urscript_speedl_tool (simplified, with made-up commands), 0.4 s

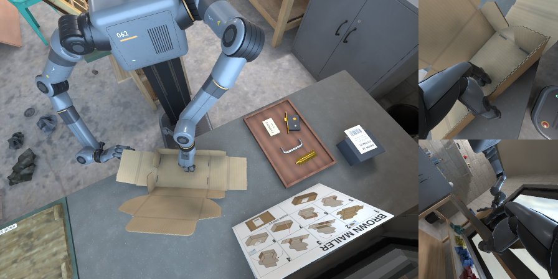R -447 903 295, 81 55 -18, 58 -79 18, 45, tips 16 16 124, 26 77 125, 6 78 125, -15 78 121. L -156 859 276, 7 93 37, 19 -38 91, 67, tips 15 0 124, 27 -81 125, 6 -86 124, -16 -89 121. Base. Camera 1690, -6 92 38, 100 7 0

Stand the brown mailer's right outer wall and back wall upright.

right: speedl(in_tool([-0.027, 0.114, -0.003, 0.07, 0.00, -0.01]), a=5)
right: rq_move(117)
right: set_thumb([0.001, -0.007, 0.000])
right: set_index([0.001, 0.007, 0.000])
right: set_middle([0.000, 0.008, -0.001])
right: set_ring([-0.001, 0.013, -0.002])
left: speedl(in_tool([0.000, 0.003, 0.001, -0.01, 0.00, 0.00]), a=5)
left: rq_move(39)
left: set_thumb([0.000, 0.000, 0.000])
left: set_index([0.003, -0.020, -0.002])
left: set_middle([0.000, -0.012, 0.000])
left: set_ring([-0.001, -0.005, 0.000])
set_base([0.000, 0.000, 0.000])
